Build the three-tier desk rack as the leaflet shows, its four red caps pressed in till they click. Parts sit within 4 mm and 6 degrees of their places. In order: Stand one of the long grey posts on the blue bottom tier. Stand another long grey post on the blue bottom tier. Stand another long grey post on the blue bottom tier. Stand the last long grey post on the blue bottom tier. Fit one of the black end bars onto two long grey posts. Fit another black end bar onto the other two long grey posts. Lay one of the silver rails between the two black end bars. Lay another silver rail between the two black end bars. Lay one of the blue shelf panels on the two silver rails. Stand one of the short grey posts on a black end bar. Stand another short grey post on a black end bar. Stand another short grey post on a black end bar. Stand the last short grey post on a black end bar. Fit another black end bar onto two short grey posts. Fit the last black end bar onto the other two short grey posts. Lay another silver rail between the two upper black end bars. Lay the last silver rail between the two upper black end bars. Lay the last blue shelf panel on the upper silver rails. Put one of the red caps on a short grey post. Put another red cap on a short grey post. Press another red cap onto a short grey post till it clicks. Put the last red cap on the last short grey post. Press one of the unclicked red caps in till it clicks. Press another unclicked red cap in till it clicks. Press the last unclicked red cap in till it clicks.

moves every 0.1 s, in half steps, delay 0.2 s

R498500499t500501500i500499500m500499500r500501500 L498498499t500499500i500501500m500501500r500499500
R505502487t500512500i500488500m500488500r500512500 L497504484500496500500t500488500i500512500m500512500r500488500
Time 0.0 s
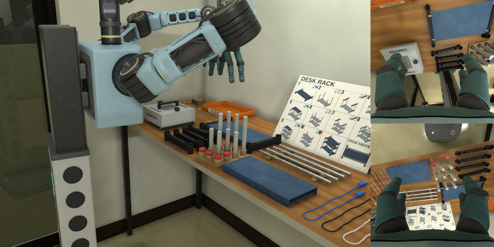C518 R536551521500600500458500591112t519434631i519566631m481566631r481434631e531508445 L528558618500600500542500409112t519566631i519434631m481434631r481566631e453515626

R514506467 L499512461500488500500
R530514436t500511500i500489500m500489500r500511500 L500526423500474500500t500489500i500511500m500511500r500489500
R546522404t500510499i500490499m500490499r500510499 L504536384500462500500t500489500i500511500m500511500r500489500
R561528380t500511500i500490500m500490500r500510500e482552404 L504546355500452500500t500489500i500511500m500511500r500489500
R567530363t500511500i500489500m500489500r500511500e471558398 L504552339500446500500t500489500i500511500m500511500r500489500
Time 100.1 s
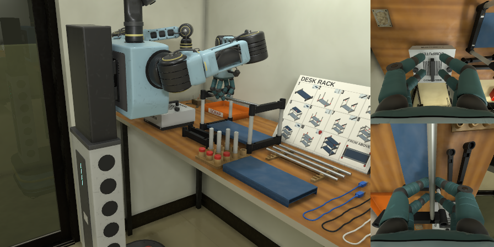C518 R543587598499600501418500443004t519490629i519510629m481510630r481489629e556529522 L504578659501600500555499417026t519521631i519479631m481479631r481521631e428534659

Ri500475482m500473480r500528480
Rt500518490
hold
hold
Rt500516492i500479486m500475484r500525484
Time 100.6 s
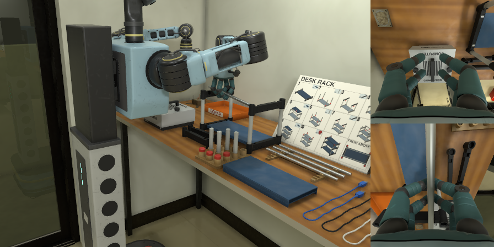C518 R543587598499600501418500443000t519494627i519502626m481504627r481494627e556529522 L504578659501600500555499417026t519521631i519479631m481479631r481521631e428534659

R502498494t500494503i500508504m500506503r500495503
R503498491t500501500i500497500m500495498r500506498
R506496489t500509496i500487494m500484492r500516492
R506496489t500501500i500501501m500499500r500501500
R505500493t500504498i500495498m500493497r500507497
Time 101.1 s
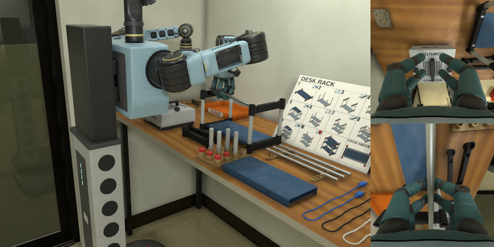C518 R543587598499600501418500443000t519492629i519505628m481506628r481493629e556529522 L504578659501600500555499417026t519521631i519479631m481479631r481521631e428534659

R502504494t500507497i500492496m500490495r500511495
R500508496t500505498i500493497m500492496r500508496
R499510497t500503499i500497499m500495498r500505498
R499508497t500501500i500499500m500497499r500503499
Rt500501500i500500501m500499500r500501500
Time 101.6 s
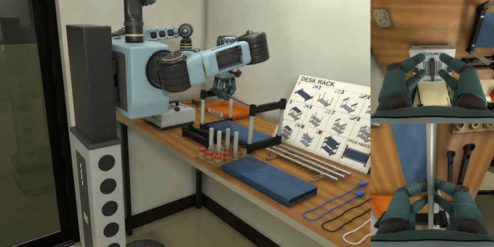C518 R544588597499600501418500443000t519493629i519504628m481505629r481494629e557529521 L504578659501600500555499417026t519521631i519479631m481479631r481521631e428534659

Rt500500501i500501501m500500501
Rt500497501i500506502m500505502r500496502
Rt500497501
hold
hold
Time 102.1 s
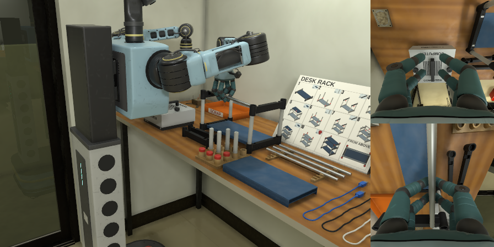C518 R544589597499600501418499443001t519491631i519508630m481508630r481492630e557530521 L504578659501600500555499417026t519521631i519479631m481479631r481521631e428534659

hold
hold
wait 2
Rt500494500i500506500m500507500r500494500
hold
hold
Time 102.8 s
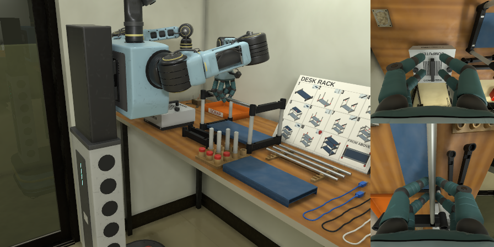C518 R544589597499600501418500443006t519489631i519511631m481511631r481489631e557530521 L504578659501600500555499417026t519521631i519479631m481479631r481521631e428534659

Rr500497500
Rm500501500
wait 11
R499494497
R500476496
R507456488
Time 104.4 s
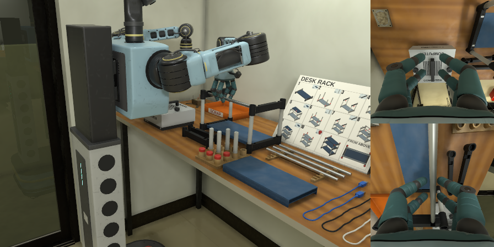C518 R544589597499600501418500443018t519483631i519517631m481517631r481483631e557530521 L504578659501600500555499417026t519521631i519479631m481479631r481521631e428534659

R528442459501500496500
R552440428504502495500
R575450395505502491500e527478391
R589462375505502491500e527486369
R596474367506502489500e519494360
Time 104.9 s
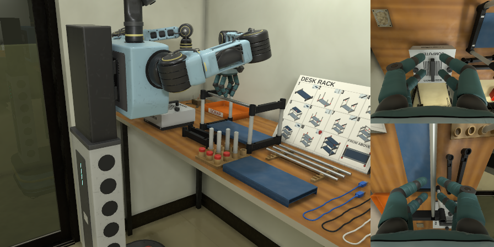C518 R547581593500600502418501443018t519483631i519517631m481517631r481483631e558527516 L504578659501600500555499417026t519521631i519479631m481479631r481521631e428534659

R597480363504502489500e511506359
R599486364504502489500e500514360
R599492364504502489500e491520367
R596516367503502491500e485532373
R589544375503502491500e480538386
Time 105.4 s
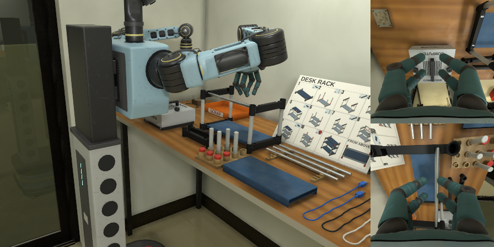C518 R566575569507600506418509444018t519483631i519517631m481517631r481483631e562526489 L504578659501600500555499417026t519521631i519479631m481479631r481521631e428534659

R576582392503502491500
R564614408
R555634420503502492500
R550640429
R546638434503500492500
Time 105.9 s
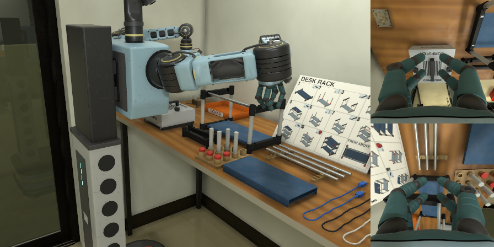C518 R583585546513599510418516446018t519483631i519517631m481517631r481483631e559534466 L504578658501600500555499417026t519521631i519479631m481479631r481521631e428534659

R540628438
R531604450502500494500
R523578461
R513546477
hold
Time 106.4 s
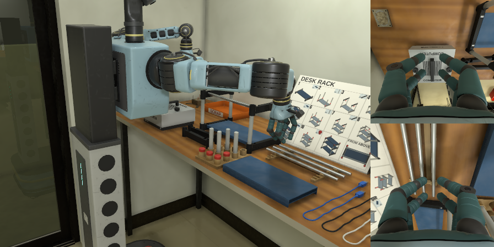C518 R593611534516598511418519446018t519483631i519517631m481517631r481483631e556543458 L504578658501600500555500417026t519521631i519479631m481479631r481521631e428534659

hold
hold
hold
hold
hold
hold
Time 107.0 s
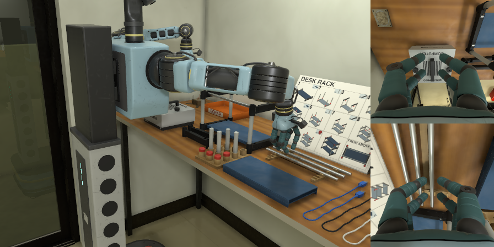C518 R594617531517598512418520446018t519483631i519517631m481517631r481483631e555545457 L504578658501600500555500417026t519521631i519479631m481479631r481521631e428534659

R497498501
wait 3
R501512503e507496509
R505526504
R507540505
R509548503
R508546503
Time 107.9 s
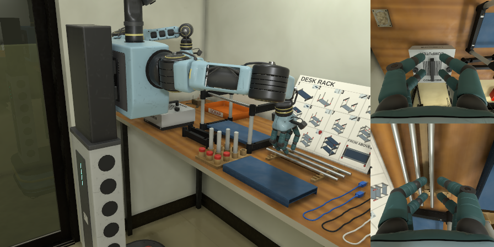C518 R595618532517598512418520446018t519483631i519517631m481517631r481483631e555545458 L504578658501600500555500417026t519521631i519479631m481479631r481521631e428534659

R506540502
R503526503
hold
hold
hold
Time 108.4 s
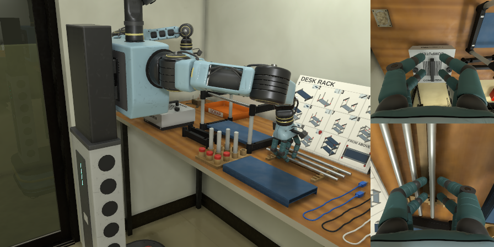C518 R596626533517598511418520446018t519483631i519517631m481517631r481483631e557547461 L504578658501600500555500417026t519521631i519479631m481479631r481521631e428534659

hold
Rt500505500i500496500m500495500r500506500
hold
Ri500496500m500495500
Rt500501500i500499500m500498499r500502499
Rt500508497i500488495m500487495r500513494
